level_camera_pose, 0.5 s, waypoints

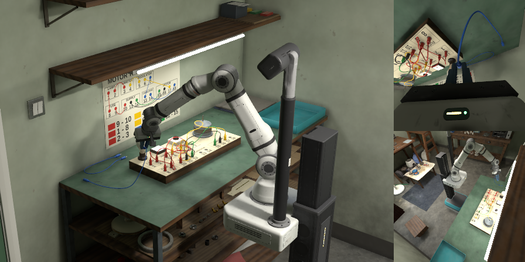R -232 1131 2405, -22 85 48, -92 -3 -38, 12. Base. Camera 1337, 0 40 92, 100 -1 0
R442783851478585548408497462012 B500500500

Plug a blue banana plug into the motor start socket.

R485762841486592537401488492000
